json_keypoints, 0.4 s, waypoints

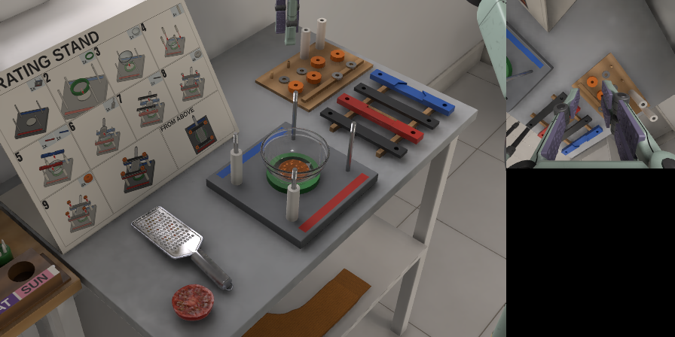R 758 114 159, -1 0 -100, 91 -42 -1, 33. Base. Camera -204 772 882, 63 -38 -68, -51 -86 0
{"arm": {"points": [759.4, 114.3, 279.4, 734.1, 125.6, 159.6, 782.6, 103.2, 159.2]}, "base": [0.0, 0.0, 0.000]}

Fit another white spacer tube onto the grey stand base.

{"arm": {"points": [847.5, 8.8, 228.5, 822.8, 19.8, 108.6, 871.3, -2.7, 108.4]}, "base": [-0.2, 0.2, 0.000]}
